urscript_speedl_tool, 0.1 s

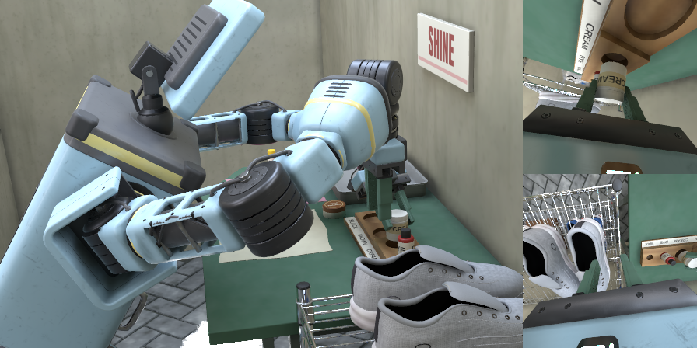R 157 453 1094, 1 100 1, -23 0 97, 38. L 238 610 1388, 26 71 -66, 93 1 37, 43. Base. Camera 694, -3 33 94, 100 8 0

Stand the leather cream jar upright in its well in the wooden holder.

speedl(in_tool([0.000, 0.000, 0.000, 0.00, 0.00, 0.00]), a=5) # right
rq_move(167) # right
speedl(in_tool([-0.001, -0.003, -0.002, 0.00, 0.00, 0.00]), a=5) # left
rq_move(170) # left
set_base([0.000, 0.000, 0.00])
